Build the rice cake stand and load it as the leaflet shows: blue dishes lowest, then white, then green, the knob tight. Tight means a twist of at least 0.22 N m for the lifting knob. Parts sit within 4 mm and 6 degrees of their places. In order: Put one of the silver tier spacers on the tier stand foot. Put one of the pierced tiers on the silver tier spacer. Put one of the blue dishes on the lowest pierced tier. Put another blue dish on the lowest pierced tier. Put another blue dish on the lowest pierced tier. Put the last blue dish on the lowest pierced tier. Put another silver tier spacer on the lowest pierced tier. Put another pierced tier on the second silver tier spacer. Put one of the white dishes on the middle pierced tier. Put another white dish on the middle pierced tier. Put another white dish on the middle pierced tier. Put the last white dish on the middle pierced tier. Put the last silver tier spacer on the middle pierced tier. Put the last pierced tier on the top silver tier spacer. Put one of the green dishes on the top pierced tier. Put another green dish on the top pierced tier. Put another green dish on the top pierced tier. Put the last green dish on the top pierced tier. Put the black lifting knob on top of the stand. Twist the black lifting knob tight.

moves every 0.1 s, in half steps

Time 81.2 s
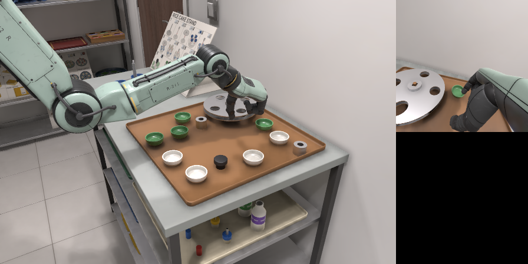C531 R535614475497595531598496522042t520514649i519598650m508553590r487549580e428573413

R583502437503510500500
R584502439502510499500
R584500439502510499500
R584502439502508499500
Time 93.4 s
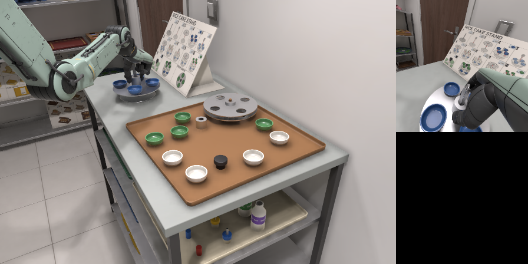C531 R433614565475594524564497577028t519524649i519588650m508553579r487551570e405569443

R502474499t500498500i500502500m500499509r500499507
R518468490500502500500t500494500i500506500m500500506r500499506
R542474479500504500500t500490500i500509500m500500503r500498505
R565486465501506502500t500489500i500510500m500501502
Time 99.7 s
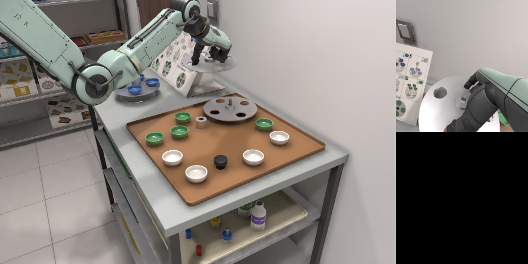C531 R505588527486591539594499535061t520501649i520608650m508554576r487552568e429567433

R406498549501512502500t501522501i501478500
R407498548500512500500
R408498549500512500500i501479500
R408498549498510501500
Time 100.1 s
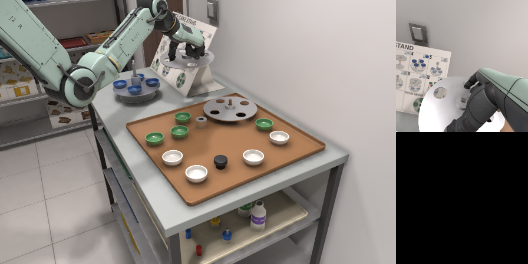C531 R485587538490591541597499526061t520501649i519607650m508554576r487552568e418570436

R407498548498510501500
R410498548500512500500
R409498546500512500500
R409496546500510500500
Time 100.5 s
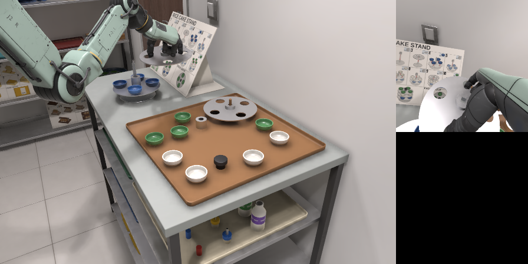C531 R465587548494591541599499517061t520501649i519607650m508554576r487552568e409569441

R407498548498510501500
R410500548498510501500
R412504547501508502500
R415510544501508502500
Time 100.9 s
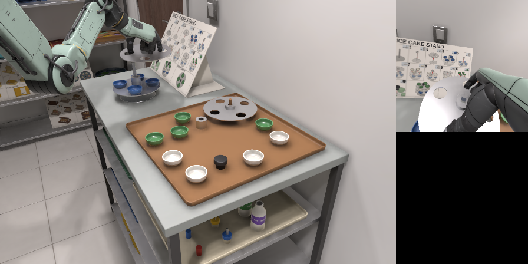C531 R445588559497591542600500509061t520501649i519607650m508554576r487552568e401567449

R430516537500506500500
R446524526500504500500
R469526515
R487520506500502500500
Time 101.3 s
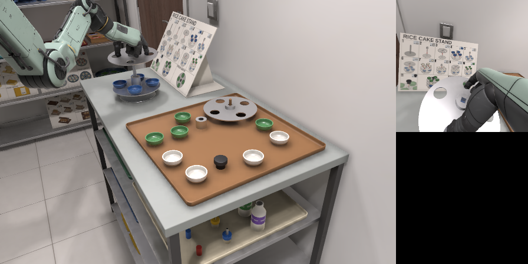C531 R433593565499591542600499505061t520501649i519607650m508554576r487552568e396565453

R497510500
hold
hold
hold
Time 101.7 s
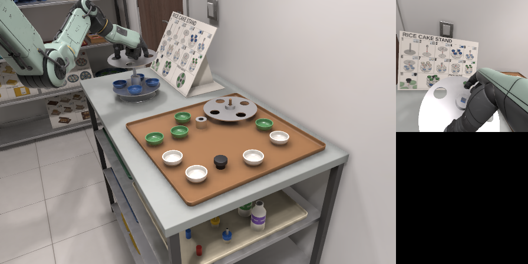C531 R433595565499591542600499504061t520501649i519607650m508554576r487552568e396565453

hold
hold
hold
R500500500497500503500
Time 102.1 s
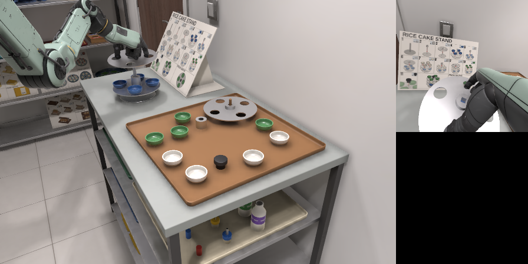C531 R433595565499591542600499504061t520501649i519607650m508554576r487552568e396565453

R500504500491500502500
R501506502488500502500
R500508503488500502500
R500508500
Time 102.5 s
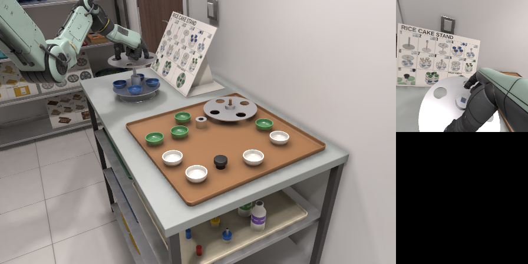C531 R433596565497594535600501504061t520501649i519607650m508554576r487552568e396562456

R500510497
R500508497
R499508498
R500510500
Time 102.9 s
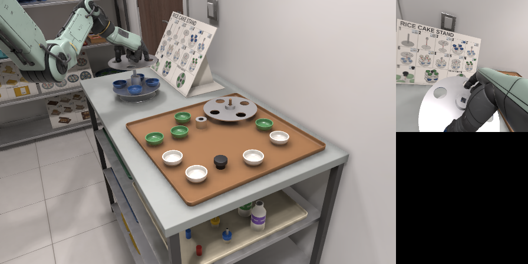C531 R433599565497594534600501504061t520501649i519607650m508554576r487552568e396562456

R500510500
R500510500
R500508500
hold
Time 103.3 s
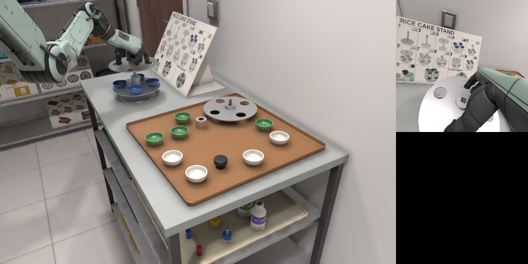C531 R433601565497594534600501504061t520501649i519607650m508554576r487552568e396562456

R500500497
hold
hold
R500516500
R500536500
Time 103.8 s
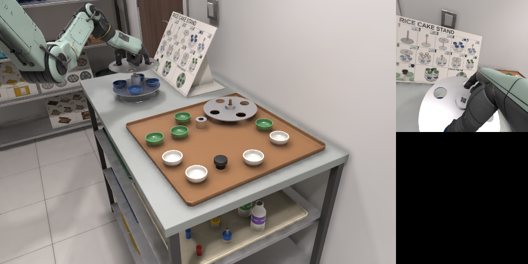C531 R433603565497594534600501504061t520501649i519607650m508554576r487552568e396563455

R499546498
R499544498
R500534500
R500522500
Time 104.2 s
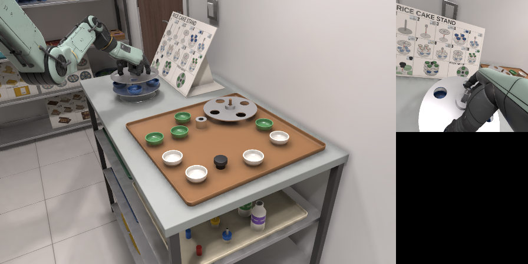C531 R433612565497594534600501504060t520501649i519608650m508554576r487552568e396563455

R500510497
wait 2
R500500500t500517501i501484501
Rt500506501i500495501
Rt500499500i500501500
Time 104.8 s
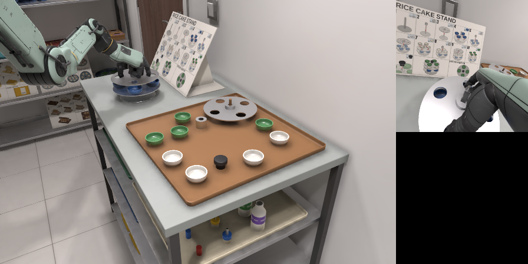C531 R433614565497594534600501504063t520499649i519610650m508554576r487552568e396563454

hold
R500498500
Rt500499500i500500501
R500496500t500498500i500502500
R500494500t500493500i500509500m500499504r500498503
R500488500t500492499i500511499m500499507r500497507
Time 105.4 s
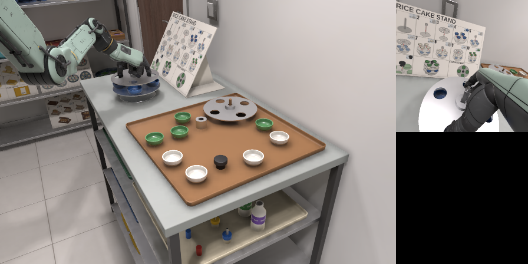C531 R433614565497594534600501504069t519496649i519614650m508554576r487552568e396563455

R500482500t500495499i500507499m500500507r500497508
R500474500t500499500i500501500m500500507r500498508
R500472500t500502500m500500507
R500476500r500500503
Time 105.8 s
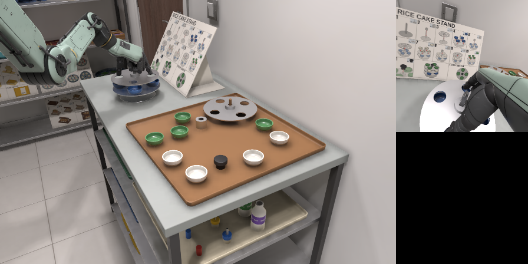C531 R433609565497594535600501504075t519491649i519619650m508553586r487548578e396563455

R500484500
R500492500m500500502r500500501
hold
hold
hold
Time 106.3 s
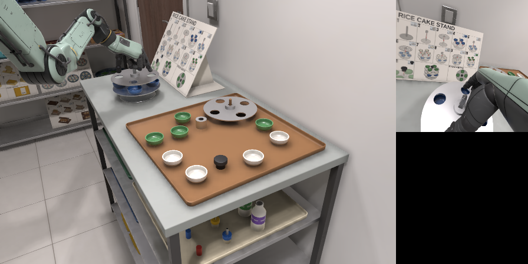C531 R433606565497594534600501504074t519493648i519619650m508553590r487548579e396563455

hold
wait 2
R512490490499498498500t500505500i500499500
R526482478t500508500i500495500
R548486461500498500500i500493499
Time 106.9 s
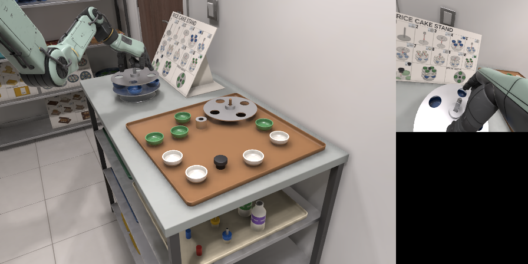C531 R436604562497594534600501506065t520499649i519613652m508553590r487548579e397564453

R569494446497496500500t500505500i500495499
R580500437497494500500t500505500
R583502434497494500500t500503500i500504499
R583506434497496500500t500510501i500496501m500500498r500500499
